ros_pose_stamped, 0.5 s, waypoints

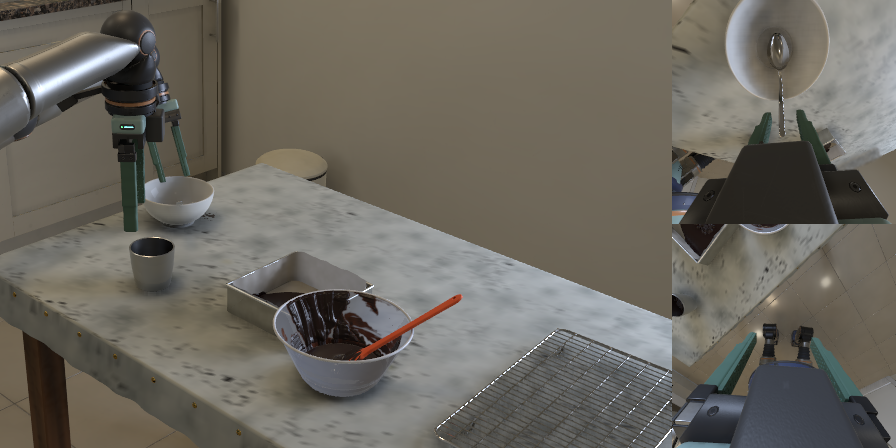R 407 54 1081, 0 0 -100, 0 -100 0, 80. L 411 639 891, 26 -27 -93, 95 25 20, 36. Camera 559 -1160 1628, 9 90 -42, 100 -7 5
right_pose: {position: {x: 0.4074, y: 0.0540, z: 1.0805}, orientation: {x: -1.000, y: 0.000, z: 0.000, w: 0.000}}
right_gripper: {position: 0.0800}
left_pose: {position: {x: 0.4115, y: 0.6391, z: 0.8912}, orientation: {x: 0.612, y: 0.768, z: -0.024, w: 0.190}}
left_gripper: {position: 0.0360}

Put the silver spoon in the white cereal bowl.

right_pose: {position: {x: 0.4071, y: 0.0539, z: 1.0807}, orientation: {x: -1.000, y: 0.000, z: 0.000, w: 0.000}}
left_pose: {position: {x: 0.3914, y: 0.6298, z: 0.9610}, orientation: {x: 0.614, y: 0.766, z: -0.025, w: 0.189}}
left_gripper: {position: 0.0595}
